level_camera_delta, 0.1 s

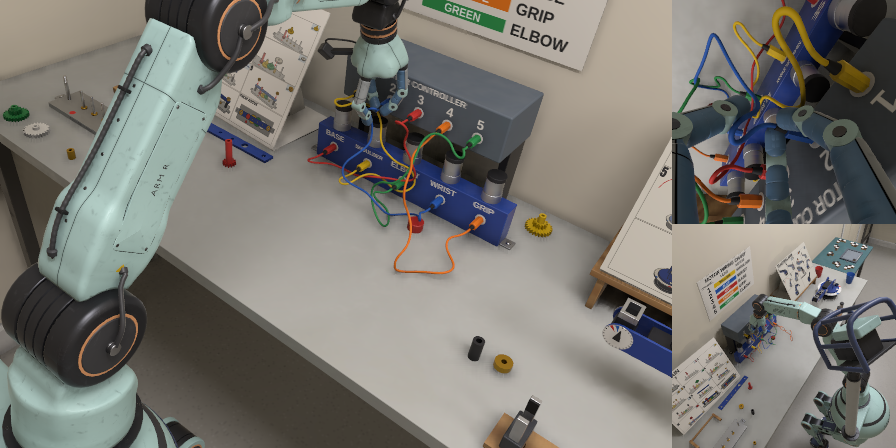R 126 540 995, 16 97 20, 60 -26 76, 23, tips 0 -39 146, 9 -3 145, -9 -3 146. Base. Camera 729, 5 64 77, 100 -8 0

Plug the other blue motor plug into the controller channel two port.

R508501510501500500499t500500500i498512501m503511501 B500500500
